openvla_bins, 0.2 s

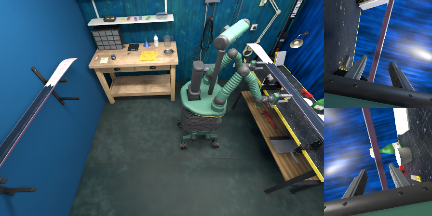R 1123 -85 1313, 100 -4 -3, 5 64 77, 57. L 1120 -471 1634, 100 -4 -3, -5 -64 -77, 57. Base. Camera 1176, -5 -64 -77

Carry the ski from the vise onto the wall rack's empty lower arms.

160 130 128 128 128 129 121 160 130 128 128 128 128 121 128 128 128
